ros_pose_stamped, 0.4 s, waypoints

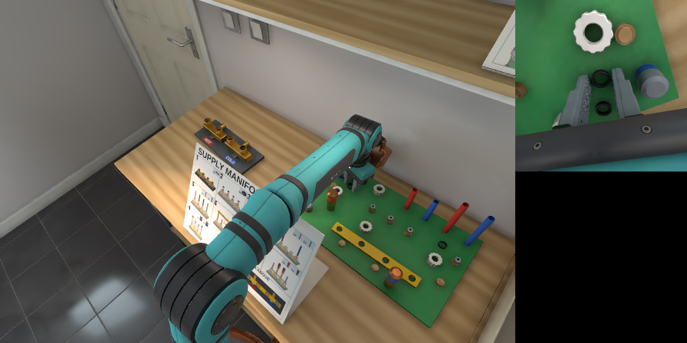R 781 127 25, 0 0 -100, 17 99 0, 26. Base. Camera 269 -177 833, 32 54 -78, 76 -64 -13
pose: {position: {x: 0.7814, y: 0.1270, z: 0.0250}, orientation: {x: 0.086, y: 0.996, z: -0.002, w: 0.000}}
gripper: {position: 0.0263}
base: {forward: 0.0000, left: 0.0000, turn_left: 0.000}

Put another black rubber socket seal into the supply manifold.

pose: {position: {x: 0.7806, y: 0.1270, z: 0.0309}, orientation: {x: 0.086, y: 0.996, z: -0.002, w: 0.000}}
gripper: {position: 0.0122}
